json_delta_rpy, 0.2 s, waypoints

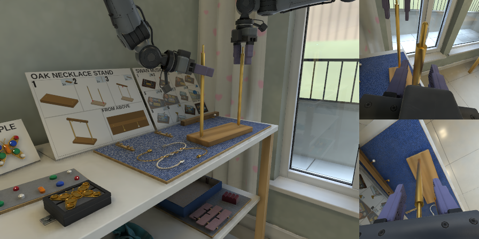R 170 -161 1095, 0 0 -100, -97 25 0, 50. L 173 60 1064, -38 -89 -24, -91 40 -6, 40. Base. Camera -369 731 1108, 69 -69 -24, -71 -71 0

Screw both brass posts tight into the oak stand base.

{"right": {"position": {"x": -0.2, "y": 0.1, "z": -0.1}, "rotation": {"roll": -0.1, "pitch": 0.1, "yaw": 0.0}}, "left": {"position": {"x": -1.7, "y": -1.7, "z": 13.2}, "rotation": {"roll": 5.5, "pitch": -1.3, "yaw": -6.8}}, "base": {"forward": 0.1, "left": 0.1, "turn_left": 0.0}}
